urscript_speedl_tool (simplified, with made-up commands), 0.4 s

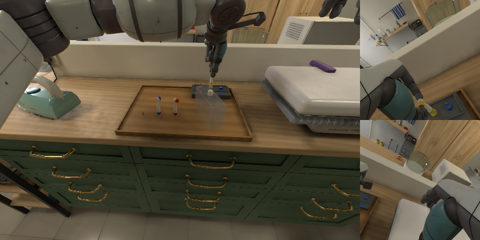R 349 21 383, 0 100 0, 31 0 95, 119, tips 21 -14 152, 30 130 154, 6 130 155. L 131 224 578, 1 100 4, 2 4 -100, 8, tips 22 -38 153, 24 -77 154, 9 -56 79. Camera 342, 0 65 76, 100 0 0

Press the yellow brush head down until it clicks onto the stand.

right: speedl(in_tool([0.000, 0.000, 0.000, 0.00, 0.00, 0.00]), a=5)
right: rq_move(0)
right: set_thumb([0.000, 0.000, 0.000])
right: set_index([0.000, 0.000, 0.000])
right: set_middle([0.000, 0.000, 0.000])
left: speedl(in_tool([0.021, 0.003, -0.006, 0.01, -0.05, -0.58]), a=5)
left: rq_move(194)
left: set_thumb([-0.001, 0.037, 0.000])
left: set_index([-0.003, -0.038, 0.000])
left: set_middle([0.000, 0.004, 0.020])
